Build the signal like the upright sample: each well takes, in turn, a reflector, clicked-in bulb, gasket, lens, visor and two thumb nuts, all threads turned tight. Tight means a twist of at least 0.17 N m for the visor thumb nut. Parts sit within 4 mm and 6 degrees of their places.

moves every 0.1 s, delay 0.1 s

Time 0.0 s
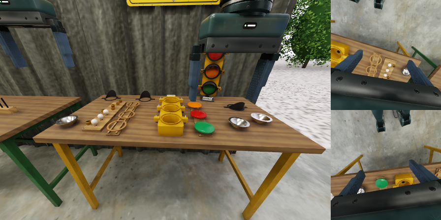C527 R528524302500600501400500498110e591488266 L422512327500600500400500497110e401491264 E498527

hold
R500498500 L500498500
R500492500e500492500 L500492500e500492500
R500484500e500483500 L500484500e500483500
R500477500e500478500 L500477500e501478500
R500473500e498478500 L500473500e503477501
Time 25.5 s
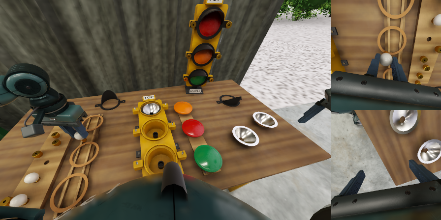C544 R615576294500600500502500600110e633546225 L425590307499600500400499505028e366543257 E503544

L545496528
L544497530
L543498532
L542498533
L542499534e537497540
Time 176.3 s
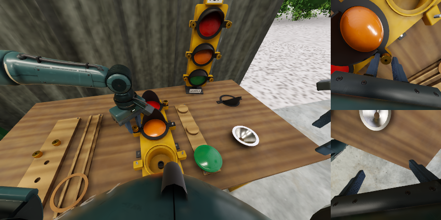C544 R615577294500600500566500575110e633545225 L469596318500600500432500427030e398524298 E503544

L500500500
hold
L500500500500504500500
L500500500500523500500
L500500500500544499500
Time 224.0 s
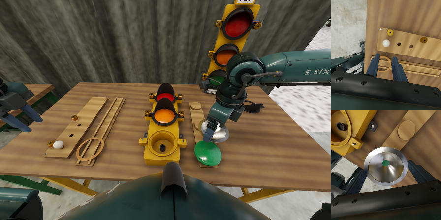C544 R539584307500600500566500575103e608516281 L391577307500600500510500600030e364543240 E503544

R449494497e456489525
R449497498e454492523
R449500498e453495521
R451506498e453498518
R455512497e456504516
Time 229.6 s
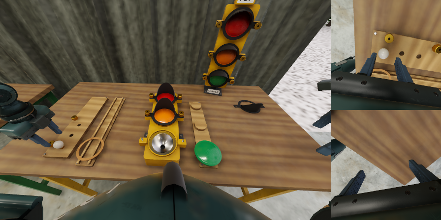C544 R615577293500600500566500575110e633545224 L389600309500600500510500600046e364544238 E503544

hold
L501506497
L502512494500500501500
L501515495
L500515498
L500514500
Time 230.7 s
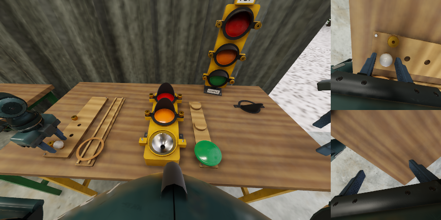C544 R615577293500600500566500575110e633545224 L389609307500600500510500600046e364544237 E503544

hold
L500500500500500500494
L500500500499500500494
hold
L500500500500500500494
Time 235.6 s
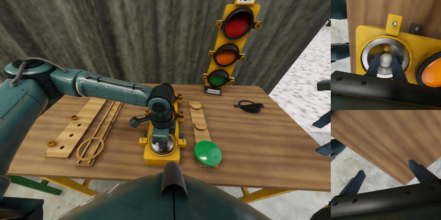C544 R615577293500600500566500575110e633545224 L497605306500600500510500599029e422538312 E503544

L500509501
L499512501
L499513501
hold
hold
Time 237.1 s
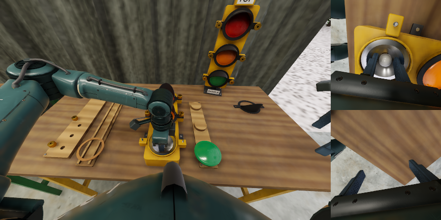C544 R615578293500600500566500575110e633545224 L496607306500600501509499600037e422538312 E503544

L500498500
L500485500
L498473500
L483472500500495500500
L466477499500489500500
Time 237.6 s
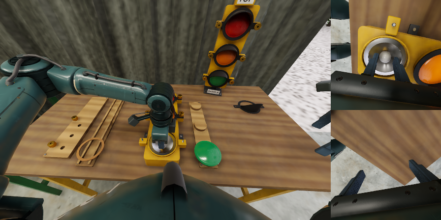C544 R615578293500600500566500575110e633545224 L496601306499600501509499600037e422535311 E503544

L455485499500485500500
L452493499500484500540
L451498499500483500540e453499471
L450500500500483500540e452502466
L451501500499483500540e455504463
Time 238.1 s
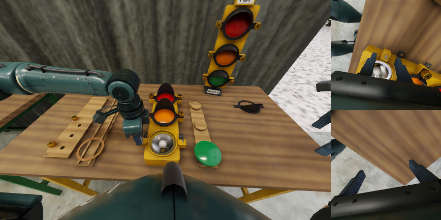C544 R615578293500600500566500575110e633545224 L473593306500600501483499598050e398532300 E503544

L451503500499483500540
L451505500500484501540
L451507499500484501533
L453509500500484500500
L453511500500484500500
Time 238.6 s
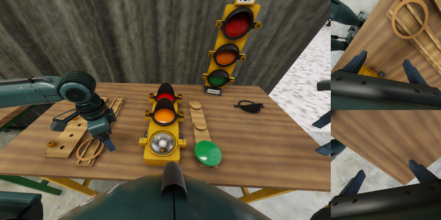C544 R615577293500600500566500575110e633545224 L446595306500600500453500588095e376536278 E503544

L454514500500484500500
L459517500500486500500
L470519501500490501500
L482518501500494501500
L493511500
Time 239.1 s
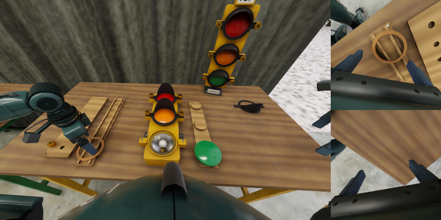C544 R615577293500600500566500575110e633545224 L423603307500600500432500573110e367542257 E503544

hold
L500500500
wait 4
L500500501
hold
hold
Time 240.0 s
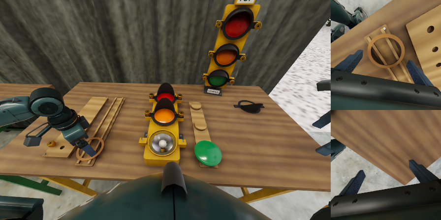C544 R615577293500600500566500575110e633545224 L421606307500600500430500572110e366542256 E503544

hold
L500507499
L499514498
L499517498
L499516499
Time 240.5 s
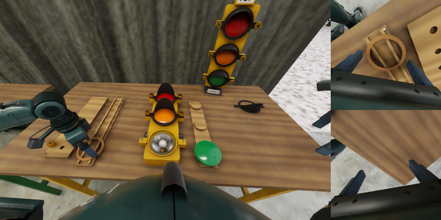C544 R615577293500600500566500575110e633545224 L421610306500600500430500572110e366543256 E503544

L500510500
hold
hold
L500500500500500500497
hold
L500500500500500500497
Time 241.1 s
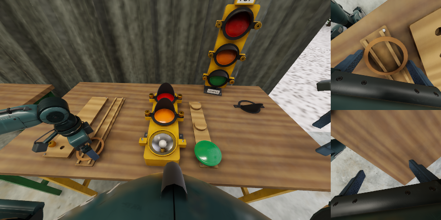C544 R615577293500600500566500575110e633545224 L421613306500600500430500572108e366544256 E503544

L500500500500500500497
L500500500500500500497
L500500500500500500497
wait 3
L500500500500500500497
hold
hold
L501490500
L504479500
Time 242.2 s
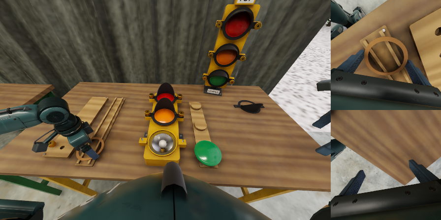C544 R615577293500600500566500575110e633545224 L421613306500600500430500572103e366544256 E503544

L514470500
L526466500e506490519
L536469500e511487532
L543476500e517485541
L547483500
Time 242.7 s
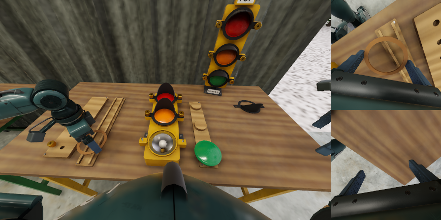C544 R615577293500600500566500575110e633545224 L431598306500600501430499572103e369540264 E503544

L548487500
L550490500
L551493500
L550496501e542489542
L550497501500500500500e543489538
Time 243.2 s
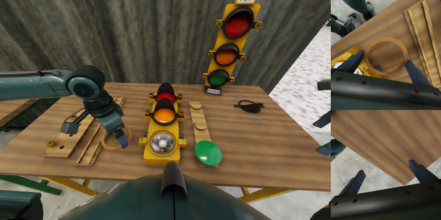C544 R615577293500600500566500575110e633545224 L458591306500600500430499572103e385532289 E503544

L551499501e547492535
L550501501e548496530
L549503501e548498525
L546505500e546500520
L537508500e536502514
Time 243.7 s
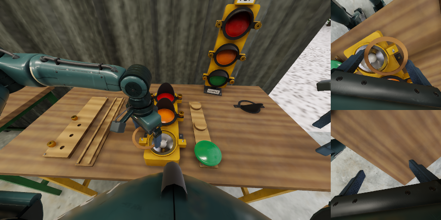C544 R615577293500600500566500575110e633545224 L486591306499600500430499571103e411529307 E503544

L524509501
L511507501
hold
hold
hold
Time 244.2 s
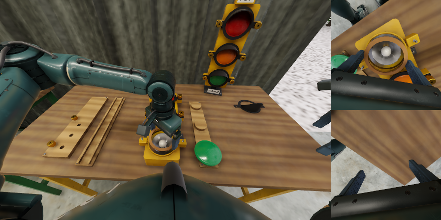C544 R615577293500600500566500575110e633545224 L497594306500600500430500572103e423530311 E503544

hold
L499505500
L499510500
L499513500
L500512500
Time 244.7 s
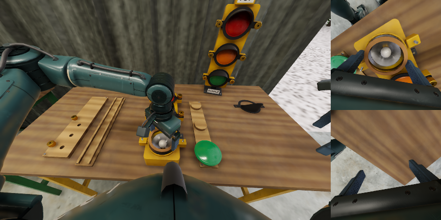C544 R615577293500600500566500575110e633545224 L497596306500600500430500572103e422531311 E503544

L500507499
L500502500500500500507
hold
hold
hold
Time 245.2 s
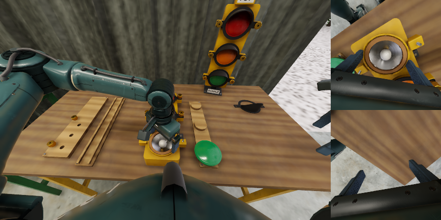C544 R615577293500600500566500575110e633545224 L497600306500600500430500572110e422533311 E503544

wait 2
R491503501500501500500 L500490500
R479506502500503500500 L497480500
R466510502500505500500 L482475500
R455514503500506500500 L465474500
R450515503500507500500 L454478500
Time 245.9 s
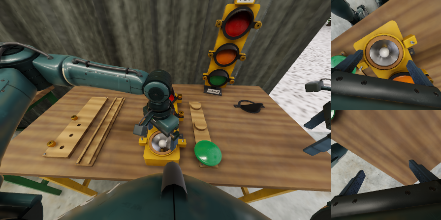C544 R607580294500600500570500572110e633543227 L494593306500600500430500572110e418530310 E503544

R449516503500507500500 L450483500e449492473
R450517504500507500500 L449486500
R450517504500507500500e494482538 L449488500
R449517504500507501500e489480543 L447489500
R450517504500507501500 L447490500
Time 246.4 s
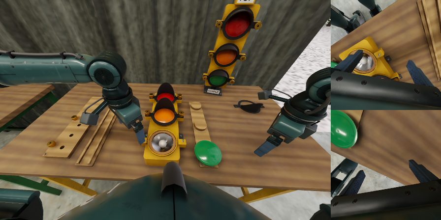C544 R580589296501600500578499562110e632535243 L467583307500600501430500572110e392527295 E503544

R450518503500507500500 L447490500500500500500
R450519503500507500500 L448491500
R452520504500506501500 L448492500
R455520504500506501500 L448492501
R465519503501505500500e472500537 L447493501
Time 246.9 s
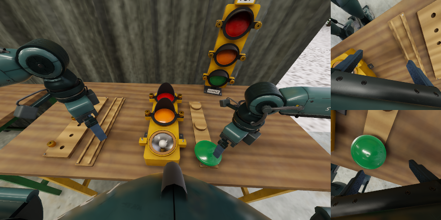C544 R553599299501600499585500552110e620529271 L438578307501600500430500572110e372533271 E503544

R478515502501503500500e480501523 L447494500
R490509501 L447494500
R497503501500501501500 L447495501
L448496501500500500500
L450498501
